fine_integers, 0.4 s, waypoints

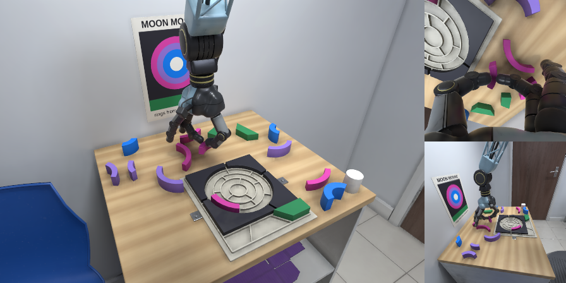R 753 50 66, 1 0 -100, 77 64 1, 8, tips 0 -19 158, 30 100 174, 0 12 160, -30 100 174. Base. Camera 161 209 470, 80 -25 -55, -30 -95 -1
75282,5044,6619,13269,28353,36,763,0,-1941,15820,3034,10026,17350,0,1152,15990,-3034,10041,17355,0,0,0

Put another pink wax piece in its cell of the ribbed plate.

69305,-239,6670,22710,21604,9,0,0,-1547,15627,3034,9990,17368,0,570,15776,-3034,10030,17364,3,0,0
